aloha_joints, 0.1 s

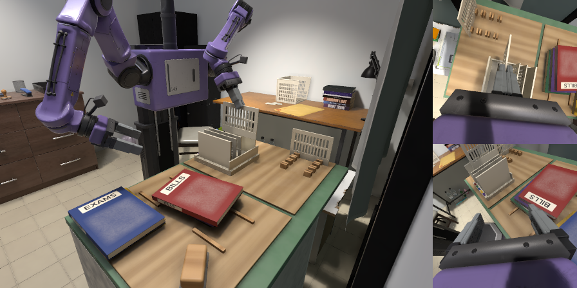R joints 152 24 -54 122 87 -97 51, 333 -384 163, 41 77 -49, 86 -51 -9, 94. L joints 144 6 58 113 82 67 83, 460 -25 232, 56 2 -83, 5 -100 0, 3. Torso joints 703. Base. Camera 938 -713 433, -60 70 -40, 76 65 0
[2.521, 0.102, 1.014, 1.979, 1.423, 1.166, 1.444, 0.03, 2.656, 0.413, -0.945, 2.135, 1.521, -1.697, 0.895, 1.00, 0.703, 0.000, 0.000, 0.000]

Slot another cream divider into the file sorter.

[2.484, 0.013, 1.010, 2.057, 1.314, 1.104, 1.646, 0.00, 2.654, 0.415, -0.943, 2.134, 1.522, -1.695, 0.893, 1.00, 0.705, 0.000, 0.000, 0.000]
